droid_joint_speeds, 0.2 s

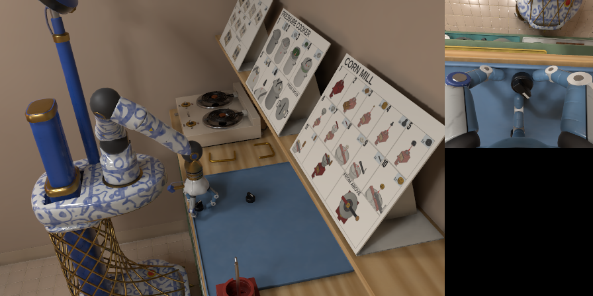R joints 90 40 60 128 -53 43 -55, 332 -222 8, 0 1 -100, 46 89 1, 50, tips 0 -33 134, 28 17 134, -29 16 134. Torso joints 551. Base. Camera 263 -1512 1034, 11 85 -52, 98 -18 -8

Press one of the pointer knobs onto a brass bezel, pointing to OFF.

[0.00, 0.00, 0.00, 0.00, 0.00, 0.00, 0.00, 0.71, 0.000, 0.013, -0.005, -0.012, -0.007, -0.003, 0.011, -0.006, -0.005, 0.000, 0.000, 0.000, 0.00]
